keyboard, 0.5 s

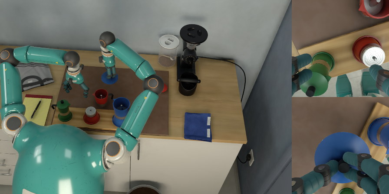R -127 1310 1195, 0 100 1, 39 1 -92, 4, tips 0 -10 145, 12 12 146, -12 11 146. L -287 1373 1122, -1 100 -1, 92 0 -40, 78, tips 0 48 145, 12 -47 147, -12 -47 147. Base. Camera 1551, 3 78 63, 100 -4 0

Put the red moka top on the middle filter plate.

R> d49 r12 s108 x4 L> d36 f12 w21 q39
